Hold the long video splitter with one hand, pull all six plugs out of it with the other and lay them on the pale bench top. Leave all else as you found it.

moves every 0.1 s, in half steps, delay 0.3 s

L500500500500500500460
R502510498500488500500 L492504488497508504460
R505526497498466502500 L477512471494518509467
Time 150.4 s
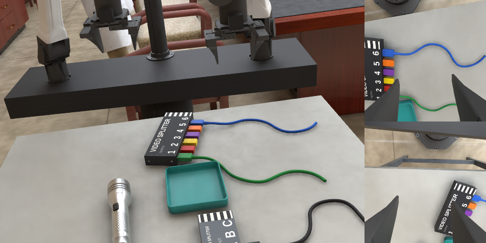C528 R456581504501600500600499501075 L521589486499600500600501501075

R507542495495440503500 L466518453490532512500
R509552496495418505500 L458522440487544516500
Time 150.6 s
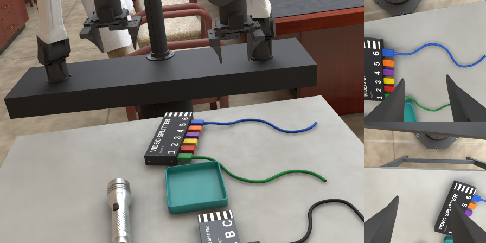C528 R456581504502600500600498503075 L521589485499600500600501499037

R510554492495404505500 L457526433485552518500
R511556486495396505500 L455530431483558517500
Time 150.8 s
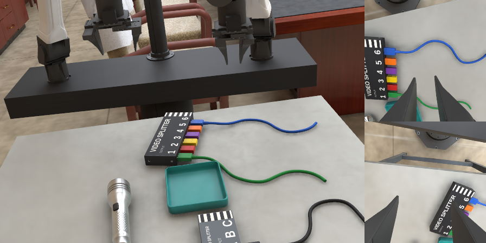C528 R457584503502600498598499520075 L518591482495600498599505491026

R515556482493392507500 L455532431483558517500
R522554482493392507500 L457532435485558518500
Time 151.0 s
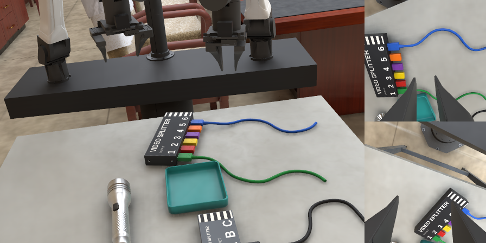C528 R458588503501600496588500548075 L515593476489599494596509475026

R528554481492392509500 L459532436485558518500
R532556481494394509500 L462532440483558517500
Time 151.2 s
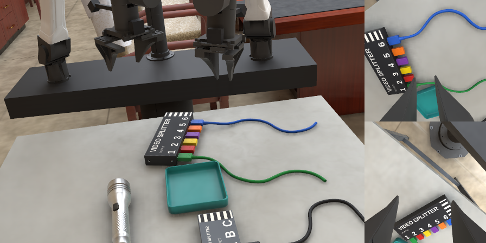C528 R459593501502600495566503575075 L512596471483598492590512457026

R537556484492396511500 L466532441482556519500
R541554485492394511500 L472532440482554519500
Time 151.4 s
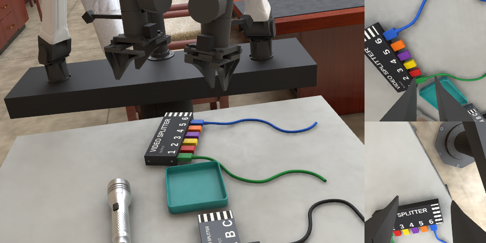C528 R462597499502600492536506593075 L508599465476597491579514441026

R547550488492394511500 L472536442485554518500
R550548491492392513500 L475540445483554517500
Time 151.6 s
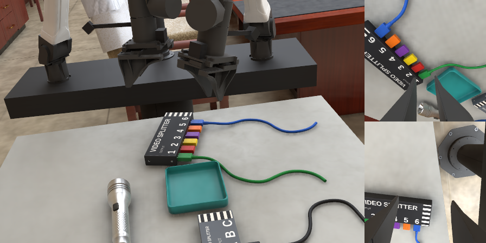C528 R465601497503600491502509600075 L506601460469595491566515427026

R556548496492394513500 L480546452483554517500
R560550503491394515500 L483548458483554517500
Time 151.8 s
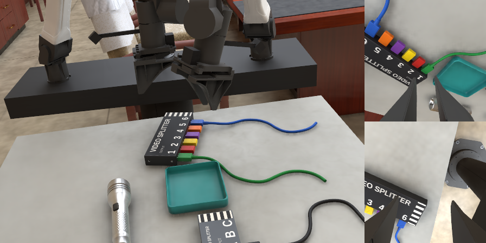C528 R470605496504599489468512594075 L503604455463593493551514415026

R557550508491404515500 L486548465485548516500
R549544513492416513500 L487548473485542514500
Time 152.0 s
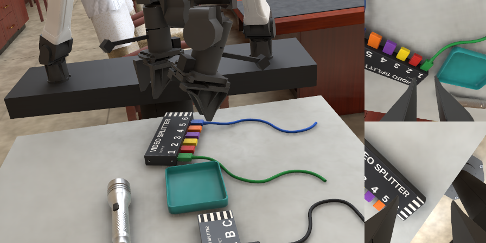C528 R475609495505599487437513577075 L501608451457590495534512407026

R536536515494434511500 L492546486490534510500
R528530513496452509500 L498544498495524507500
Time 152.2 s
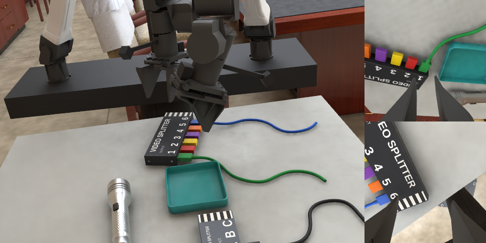C528 R481613496505599486416512552075 L500613449452588499518508402026

R519524509499470508500 L503538507501516504500
R507518505499484506500
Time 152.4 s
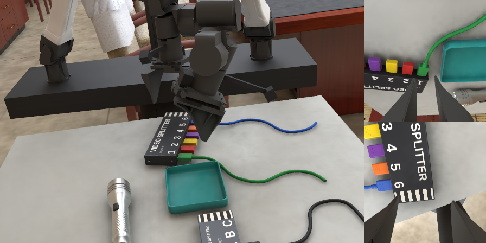C528 R485615497506599485406510532075 L499616447449586501506504400026

L503522507
hold
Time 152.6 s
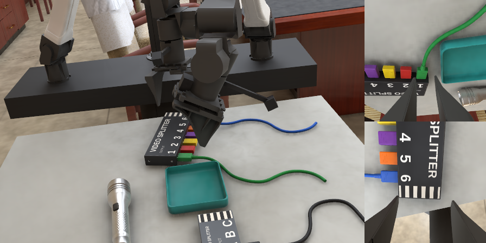C528 R487617498505599485403509521075 L498618447448586502500503400026

hold
R507512497496496499500
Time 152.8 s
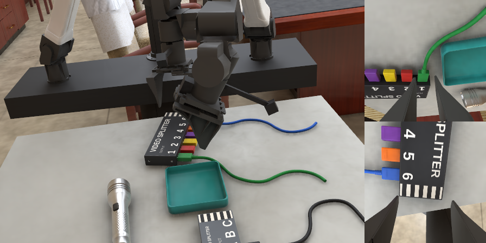C528 R487617498505599485402508519075 L498619447448586503499503400026

R519516487492496497500
R514532488496496501500
R502554500500496510500
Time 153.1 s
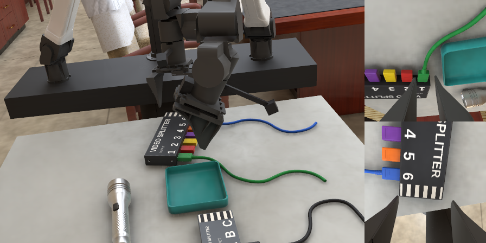C528 R487617497506599484402509519075 L498619447448586503499503400026

R497554504502498511500
R505536495499502504500
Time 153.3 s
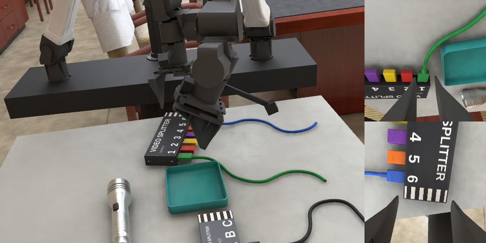C528 R489619496507598483402510518075 L498619447448586503499503400026

R507518493
R509510496496502499500
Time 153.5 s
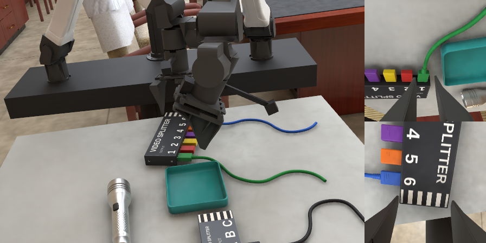C528 R488624497503599484402506518075 L498619447448586503499503400026

hold
R505506497498502500485
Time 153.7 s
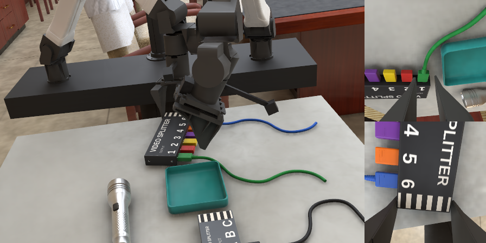C528 R488626496503599484402506519075 L498619447448586503499503400026

hold
hold
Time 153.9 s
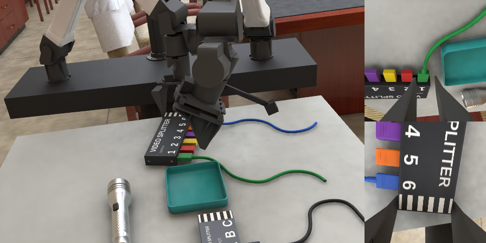C528 R489626496503599483402506519075 L498619447448586503499503400026

hold
hold
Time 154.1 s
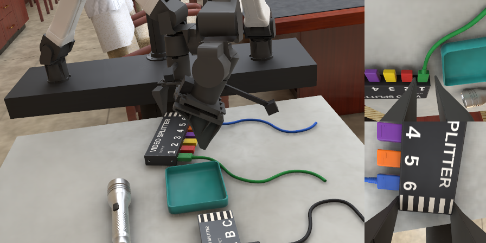C528 R489626496503599483402506519070 L498619447448586503499503400026

hold
R504504501
R502500500500500500500 L501516504
R501498494498494498500 L491512503504504503500
R498496487499488496500 L482508499502506502500
R493496482499482496500 L483508495502506502500
